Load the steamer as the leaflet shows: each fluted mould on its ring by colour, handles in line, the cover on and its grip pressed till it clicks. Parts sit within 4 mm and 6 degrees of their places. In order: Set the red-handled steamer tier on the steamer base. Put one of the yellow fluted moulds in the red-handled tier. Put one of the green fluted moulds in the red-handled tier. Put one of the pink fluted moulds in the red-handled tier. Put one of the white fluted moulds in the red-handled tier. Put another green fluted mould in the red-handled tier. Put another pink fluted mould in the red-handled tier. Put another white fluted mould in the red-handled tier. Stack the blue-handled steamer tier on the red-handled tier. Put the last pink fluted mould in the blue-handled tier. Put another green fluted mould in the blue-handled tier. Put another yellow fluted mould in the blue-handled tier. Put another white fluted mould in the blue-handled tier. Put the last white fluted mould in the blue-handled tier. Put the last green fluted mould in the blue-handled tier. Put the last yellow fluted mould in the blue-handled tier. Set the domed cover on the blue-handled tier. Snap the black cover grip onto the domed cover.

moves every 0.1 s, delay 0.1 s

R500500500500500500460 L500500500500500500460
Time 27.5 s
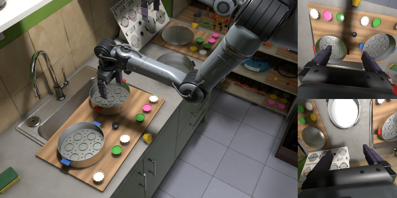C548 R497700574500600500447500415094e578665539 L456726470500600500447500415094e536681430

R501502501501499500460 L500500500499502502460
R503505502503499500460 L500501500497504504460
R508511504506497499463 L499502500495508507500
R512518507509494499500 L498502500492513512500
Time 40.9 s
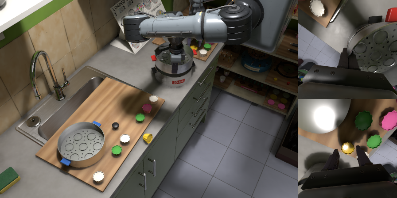C548 R560769600500600500599500513053e628689620 L527755528500600499502501600006e486653477

hold
R500504501e499497502 L501505502503499500500
R500508501e499496503 L502511503
R500512501e499496504 L501512501502499500500
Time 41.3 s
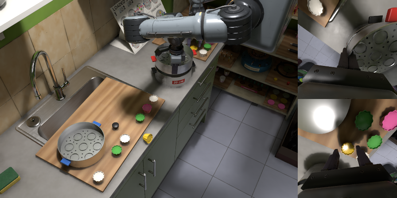C548 R560771600500600500599500513053e628688621 L527757529500600501501499600006e486655477

R500514500e498496504 L500509501
R500512500e498496503 L500506501
R499507500e498497502 L500504501
R500504500e499498502 L500502501502500500500
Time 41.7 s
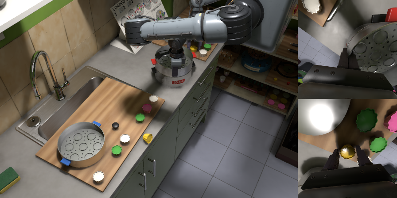C548 R560775600500600500599500513053e627686622 L528761529500600501500499600006e487657477

R500501500
hold
hold
R500500500500500500460 L499501501500500500540
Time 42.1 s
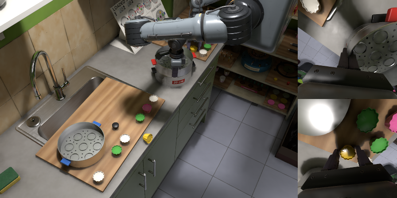C548 R560776600500600500599500513053e627686622 L528761529500600502500498600006e487658477

R500500500500500500460 L499501501500500500540
R500500500500500500460 L500501500501500500540
L500501500501500500540
R500500500500500500460 L500500499500500500530
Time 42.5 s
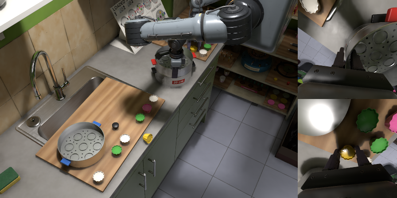C548 R560776600500600500599500513045e627686622 L527761529500600501500499600038e487658477

R500500500500500500490 L500500500
R500500500500500500490
R500500500500500500490 L500500500
R500499500 L500499500
R500492500e498494505 L500492500
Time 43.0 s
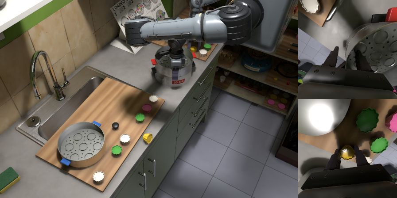C548 R560776600500600500599500513044e627686622 L527761529500600501500499600053e487658477

R499482500e495486510 L499482499
R497466497500501500500e490476516 L497469497
R494453492500502500500e483469519 L495462492
R489449485500504499500e473467517 L486471481
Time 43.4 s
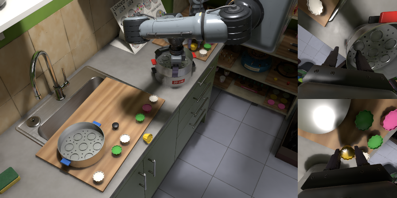C548 R559765599499600500599501512044e623676629 L527751528500600502500498600053e484650474

R483452476499506499500e462463514 L477486470500501500500
R477460466499507499500e450463507 L470501460500502500500
R472468460500508499500e440466497 L466512454499503500500
R468477453500509499500e434469487 L464517452499503500500
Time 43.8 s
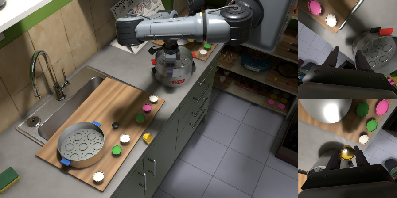C548 R551745587500600500600500502044e602661631 L516747514500600502502498600053e480646454

R465484450500509500500e433469478 L464518451500503500500
R465490449499508500500e436468471 L464518451500503500500
R466493451499507500500e440467464 L463518452499503500500
R471500459500505500500e451472464 L464519453
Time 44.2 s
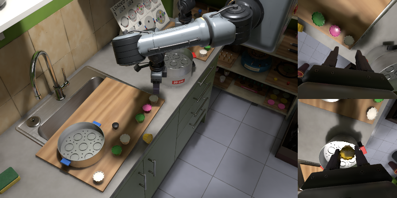C548 R536739565500600500599500489044e573647619 L500755492500600501507499600053e483645429

R477509468500503500500e465485468 L465519454500502500500
R487514481 L471519460500502500500
R495513493 L476519468
R500508500 L486518482500501500500
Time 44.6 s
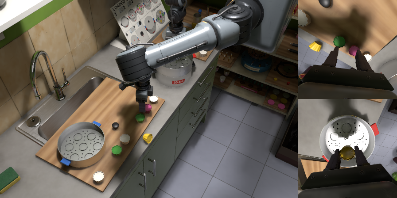C548 R527743553500600500599500485044e564645609 L486763473500600500510500600053e488646416

L495515493
L498508499
R500500500
L500500500
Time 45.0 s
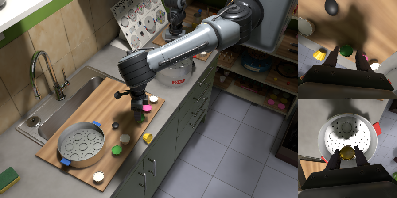C548 R527745554500600500599500485044e564645609 L483768470500600500511500599053e488647416

hold
R500501500
R500508500500501500500 L501503500
R501518500 L502506499
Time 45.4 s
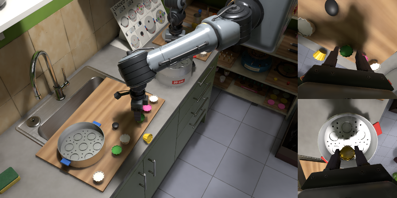C548 R527746553500600500599500485044e564646609 L483769470500600500510500599053e488648416

R501527500 L502511498
R500530500 L501514499
R500524500 L500512500
R500514500 L500508500
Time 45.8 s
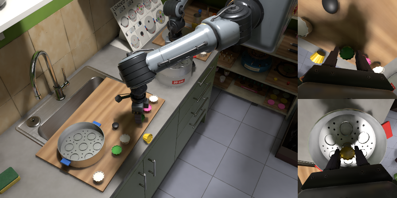C548 R528758553500600500599500485044e564653607 L484774469500600500510500599053e488650418

R500506500 L499504500
R500502500
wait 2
R500501500500500500510 L500500500500500500460
R500501500500500500509 L500500500500500500460
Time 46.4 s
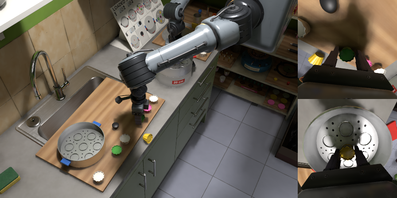C548 R528759553500600500599500485044e564654606 L483775469500600500510500599053e488651418

L500500500500500500460
hold
L500500500500500500460
L500500500500500500490
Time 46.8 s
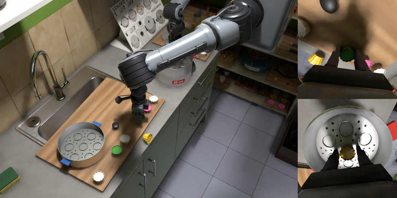C548 R528760553500600500599500485053e564655606 L483775469500600500510500599044e488651418

R500496500 L500496500500500500490
R500489500 L500487500500500500490
R502478503500501500500e501484507 L502474503e500485493
R507464508500503500500 L508461511500501500500e499481494
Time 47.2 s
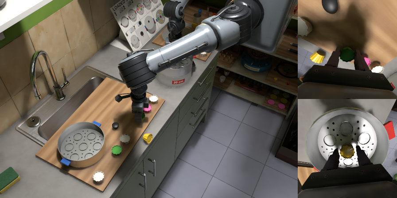C548 R528754554500600500599500484053e564651608 L484769470500600500510500599044e488648416

R514459516500504500500 L518458524500502500500e496485505
R526469527500506500500 L529466539500504500500e490493523
R535485537500509499500 L537476550499506500500e483498542
R540502542500512499500 L541481555499507500500e482500556
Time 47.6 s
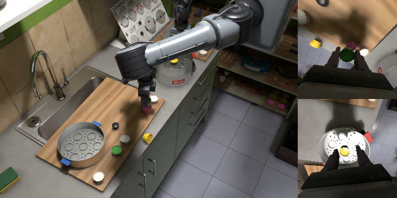C548 R538741565500600500597500474053e575642621 L495754486499600501516500599044e484643425

R541513543500513500500 L541483554500507499500e487501562
R542518543500513500500 L541483554500508499500
R542520543500514500500 L541483554500508500500
R541520543500514500500 L540483554500508500500
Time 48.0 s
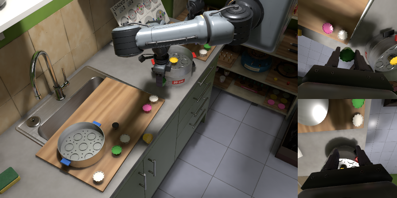C548 R557748584500600500589500455053e598645634 L513746510500600500528500596044e480644453

R541520542500514500500 L540484554500508500500e509498570
R541519542500514500500e557500511 L541485554500507500500e516487574
R541519543500513500500e555497507 L539489552500506499500e521485567
R540520543500511500500 L533498545500504499500e523496554
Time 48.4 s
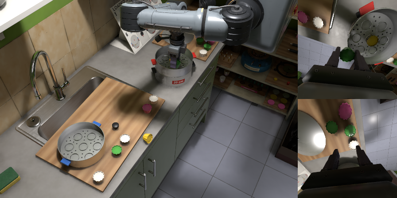C548 R575757603500600500578500437053e624645640 L531740533500600500538500592044e486640485

R537521538500509500500 L525507533500502500500
R531521531500507500500 L513512516
R521520522500504500500 L503512505
R510517511 L499507500
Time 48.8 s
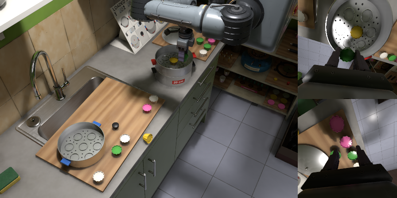C548 R588766617500600500571500429053e639646639 L538744543500600500540500592044e492643495

R503511504
R500505500
hold
hold
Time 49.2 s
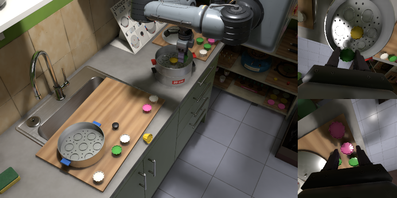C548 R589769618500600500571500429053e639647639 L538745543500600500540500592044e492644495

R499503500 L499510500
R499508501 L498521500
R500513501 L499529500500501500500
R500515500 L500530501
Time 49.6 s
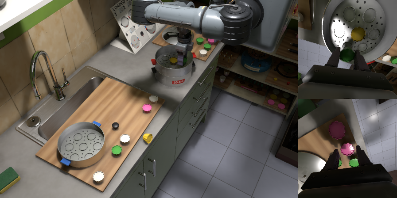C548 R589773619500600500571500429053e637649639 L537753543500600500540500592044e493649495

R499511500 L500522500
R499507500 L500512500
R499503500 L500505500
hold
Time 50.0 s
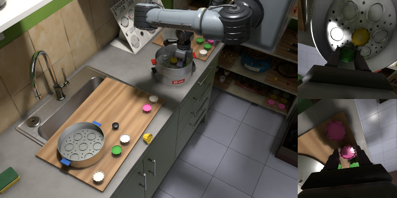C548 R588776618500600500571500429053e635651639 L537759543500600500540500591044e494653496

R501500500
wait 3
R500500500500500500460 L500500500500500500510
R500500500500500500460 L500500500500500500509
R500500500500500500460
hold
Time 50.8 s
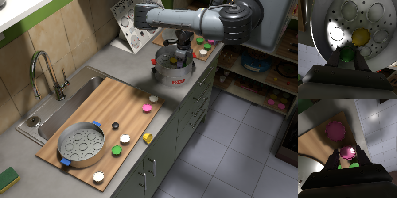C548 R589776619500600500571500429053e635651639 L537759543500600500540500591044e494653496

R500500500500500500460
R500500500500500500490
R500500500500500500490
R500500500500500500490
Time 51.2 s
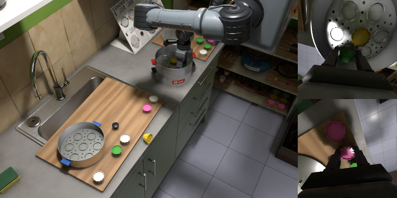C548 R589776619500600500571500429044e635651639 L537759543500600500540500591054e494653496

R500497500 L500495500
R500492500 L500487500
R499483499 L498475498
R498473498e509485502 L496462494500499500500
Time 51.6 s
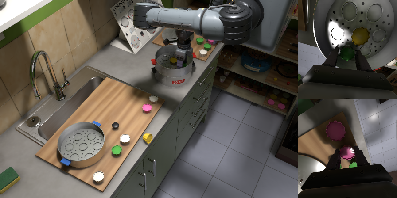C548 R589774618500600500571500429044e637649639 L537755542500600500540500591053e493650495

R492470491500501500500 L488463484500496500500
R484473480500502500500 L478477468500491500500e480481466
R477478469500503500500 L469494454499486500500e477491451
R472481464500504500500 L465506449499482500500e479499442
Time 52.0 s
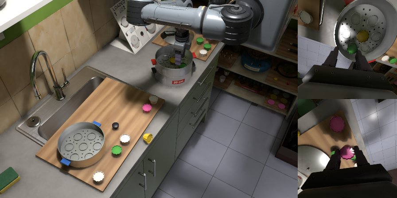C548 R584761612499600500569500428044e634645640 L530742532500600501531500595053e484642480

R471482462500505499500 L465511448500479500500e483502436
R470482462500506499500 L465512447500477500500e488502432
R471483461500506500500 L465512446500475500500e495502432
R471483461500506500500 L465512446500474500500e501500431
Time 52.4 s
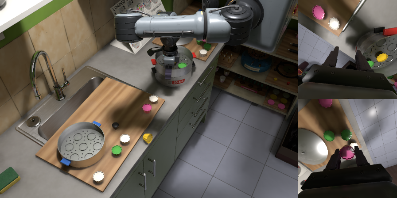C548 R571753595500600500563500422044e615646639 L515747509500600500498500600053e479643451

R471483462500507500500 L465512447500473500500e507500432
R470482462500507500500 L464513448500472500500e512499436
R470483461499506500500 L464513447500473500500
R470483460499506500500e450492477 L464512447500473500500
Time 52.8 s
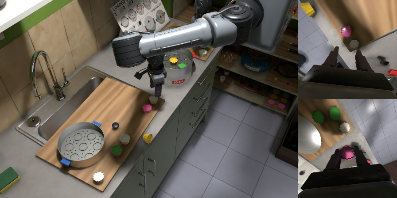C548 R558745578500600500555500416044e594646632 L499753485500600500457500590053e484642422

R471486462500505499500e449485474 L465512447500474500500
R472490465500504500500e455487472 L465511448500476500500
R478497470500503500500e465489476 L465512448500477500500
R484506479e474495479 L465513448500479500500
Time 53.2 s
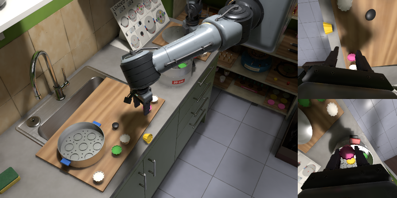C548 R546740562500600500549500413044e574641620 L483758462500600500426500567053e494641403

R490511488 L468514452500484500500
R496511495 L473516460500489500500
R500508499 L482516474500493501500
L491515488
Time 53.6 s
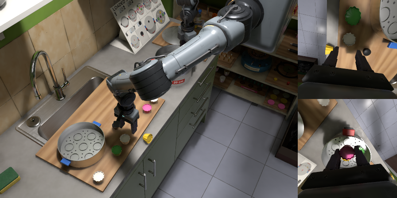C548 R542744557500600500548500412044e570643616 L470765442500600500413500549053e498642398

L498511497
L500504500500500500500
hold
hold
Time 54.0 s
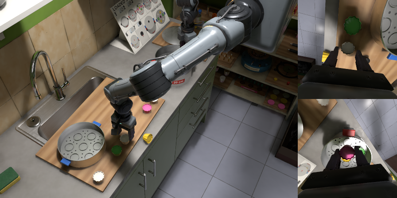C548 R542745557500600500548500412044e570643616 L469768440500600500412500548053e498643399

hold
R500510500 L500504501
R501522500 L500509501499500500500
R501529500 L501513501
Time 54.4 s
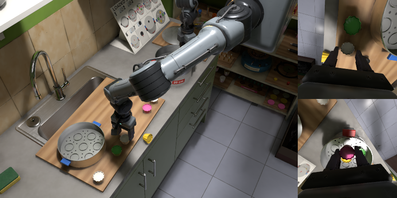C548 R542749557500600500548500412044e570646616 L469770440500600500412500548053e497644400

R500529500 L501515501
R500522500 L500513500
R500512500e499504498 L500508500
R500505500
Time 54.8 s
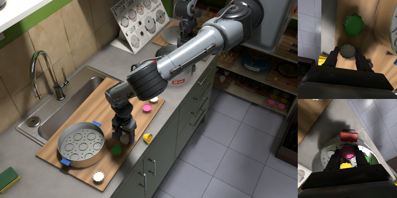C548 R542759557500600500548500412044e570652614 L469775441500600500412500548053e495647403

L500501500
hold
hold
R500500500500499500510 L500500500500500500460
R500500500500499500509 L500500500500500500460
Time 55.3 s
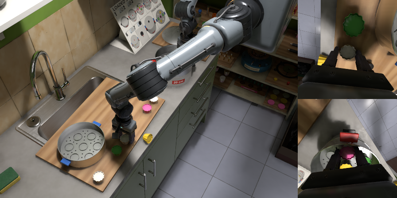C548 R542759557500600500549500413044e570652614 L469776441500600500412500548053e495647403

L500500500500500500460
hold
L500500500500500500490
L500500500500500500490
L500498501500500500490
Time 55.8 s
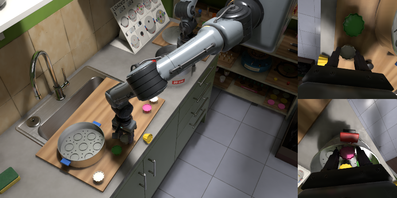C548 R542759557500600500549500413053e570652614 L469776441500600500412500548044e495647403

R500497500 L501491502
R500493500 L502482505
R500487500 L509472518500499500500
R500482501 L516466533500498500500
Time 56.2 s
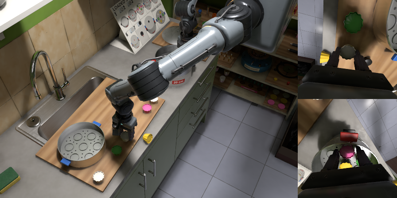C548 R543757557500600500549500413053e570651614 L470770442500600500412500547044e496645401

R501476502 L522470545500498500500
R502474503 L526477552500498500500
R505477507 L528483557500498499500
R510483512 L528486558500497499500
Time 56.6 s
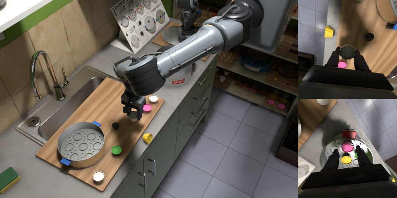C548 R544746559500600500549500413053e572644618 L482757466500600500410500544044e492644407

R515492518e517490516 L528487557500497500500e478504545
R518500522e522494519 L528487556500497500500
R520507525e525498519 L528486557500497499500
R522512526 L528486557500497499500
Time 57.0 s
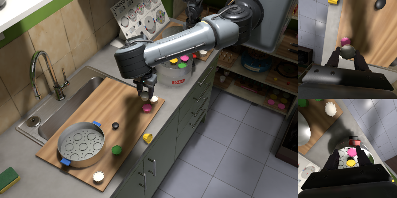C548 R551745568500600500549500413053e581641625 L494751492500600500408500540044e483645429

R523513527 L529487557500497500500
R523513527 L529487557500497500500
R522513527 L528487557500496500500e499497565
R521513527 L528486557500496500500e503487568
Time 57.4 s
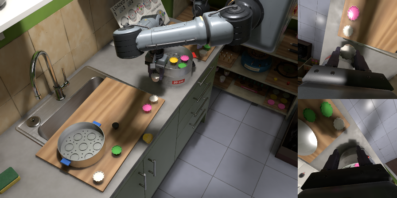C548 R561751580500600500549500413053e595643633 L507745517500600500406500535044e480646456

R522514527 L528486556500497500500e509488566
R523514527500499500500 L528487556500498500500e515485565
R522513526e540507509 L528487556500498500500e519486562
R521513527e541509507 L527486557500497500500e524490556
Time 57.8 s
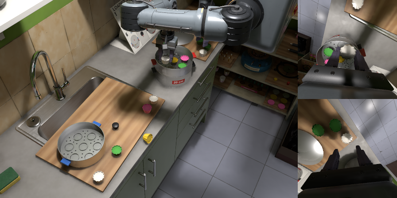C548 R570756590500600500550500413053e606644637 L518740539500600500405500532044e484642478

R522515525e535505505 L528490556e530488555
R519515523e532505503 L527496555501498500500e533491552
R516513520e530508501 L522508544
R514513516 L516520530
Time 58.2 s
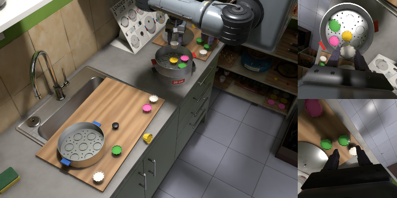C548 R579763602500600500550500413053e625648639 L530738566500600499404500528044e500638507

R509513510 L508521515
R504512505 L501516504
R500509501 L498508500
R500506500
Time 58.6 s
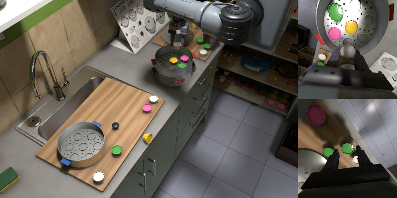C548 R582768605500600500550500413053e628650639 L532745570500600500404500528044e504643511

L500500500
hold
hold
hold
R500504501 L500510500
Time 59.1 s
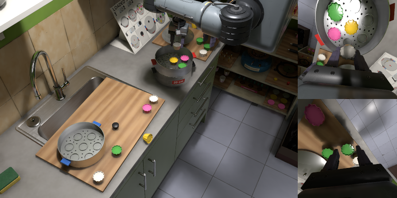C548 R582769605500600500550500413053e628650639 L532745570500600500404500528044e504643510

R500508501 L500521500
R501512500 L500529499
R501515500 L500530500
R500513499 L500522500500500500500
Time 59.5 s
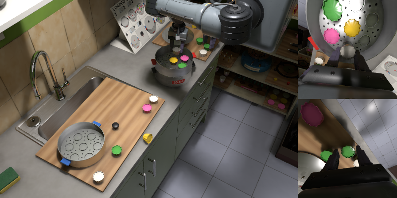C548 R582774605500600500550500413053e626653638 L532756570500600500404500528044e506650511

R500508500 L500513500
hold
L500501500
hold
hold
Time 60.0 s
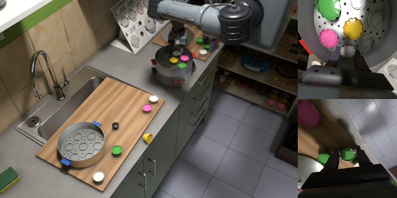C548 R582776605500600500550500413053e626654638 L532760570500600500404500528044e507653512

R500500500500500500460 L500501500500500500510
R500500500500500500460 L500501500500500500509
R500500500500500500460
hold
R500500500500500500460
R500500500500500500490
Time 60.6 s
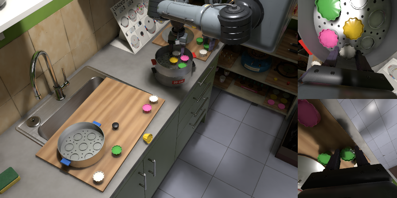C548 R582776605500600500550500413044e626654638 L532760570500600500404500528053e507653512

R500495500500500500490 L500495500
R500487500500500500490 L500488499
R496474498500497500500e503485504 L498477496e491482497
R491459495500491500500e500479504 L496464492500501500500
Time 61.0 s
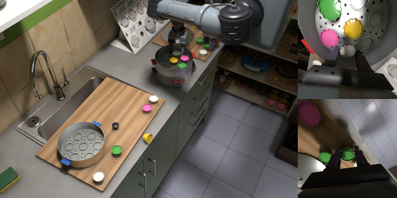C548 R582772605500600500550500414044e627651639 L532756569500600500404500528053e505649511

R481452490500482500500 L491459482500502500500
R471454483500473499500 L484466468500503500500
R464463477500467499500 L479480456499505500500
R460473475500464500500e452486495 L476495450499506500500
